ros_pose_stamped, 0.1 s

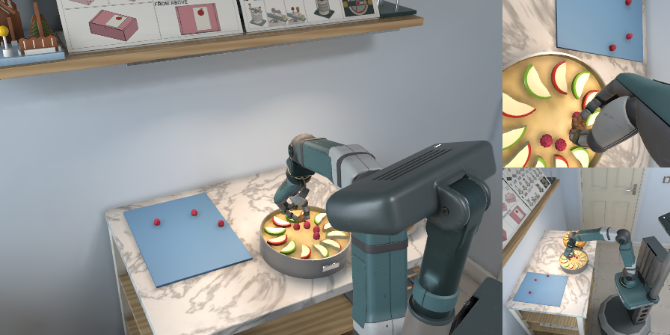R 466 -272 108, -31 -40 -86, 87 25 -42, 10, tips 15 29 124, 16 64 125, 6 44 71. Base. Camera -200 635 894, 59 -63 -50, -72 -69 1
pose: {position: {x: 0.4660, y: -0.2721, z: 0.1076}, orientation: {x: -0.554, y: -0.790, z: 0.261, w: 0.010}}
gripper: {position: 0.0101}
thumb: {thumb_x: 0.0149, thumb_y: 0.0289, thumb_z: 0.1243}
index: {index_x: 0.0158, index_y: 0.0642, index_z: 0.1248}
middle: {middle_x: 0.0062, middle_y: 0.0437, middle_z: 0.0707}
base: {forward: 0.0000, left: 0.0000, turn_left: 0.000}

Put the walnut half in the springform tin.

pose: {position: {x: 0.4574, y: -0.2758, z: 0.1055}, orientation: {x: -0.548, y: -0.793, z: 0.266, w: 0.017}}
gripper: {position: 0.0074}
thumb: {thumb_x: 0.0155, thumb_y: 0.0305, thumb_z: 0.1238}
index: {index_x: 0.0157, index_y: 0.0633, index_z: 0.1244}
middle: {middle_x: 0.0061, middle_y: 0.0439, middle_z: 0.0712}
base: {forward: 0.0002, left: 0.0000, turn_left: 0.000}
